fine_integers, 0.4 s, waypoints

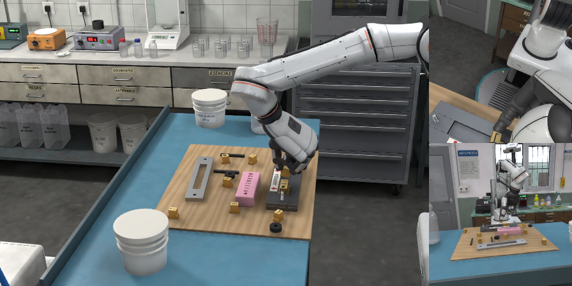R 529 -34 79, 23 -32 -92, -97 -5 -22, 5, tips 21 47 176, 22 83 178, 9 64 89, -14 60 80, -31 59 73. Base. Camera 359 1329 795, 23 -87 -43, -97 -24 -4
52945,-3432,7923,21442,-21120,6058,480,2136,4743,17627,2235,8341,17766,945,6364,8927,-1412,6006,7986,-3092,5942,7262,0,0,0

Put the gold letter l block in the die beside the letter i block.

52954,-3466,7081,20554,-21077,6737,0,2229,5675,17392,2338,7414,17480,937,6361,8908,-1478,5985,7958,-3016,5890,7297,-1,17,0
